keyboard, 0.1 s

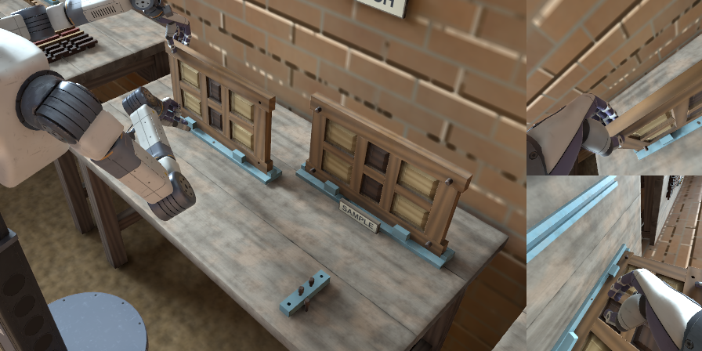R -240 978 1339, 76 63 17, -43 28 86, 23, tips 15 28 124, 24 66 125, 6 66 125, -10 40 66, -21 39 60. L -263 814 1542, -1 100 -3, -73 -3 -69, 21, tips 15 -27 125, 21 -63 126, 4 -64 126, -13 -63 122, -28 -62 109. Base. Camera 1098, 0 66 75, 100 -1 0

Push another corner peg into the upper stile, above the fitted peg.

R> d11 r4 s17 e3 j2 x1 L> x15
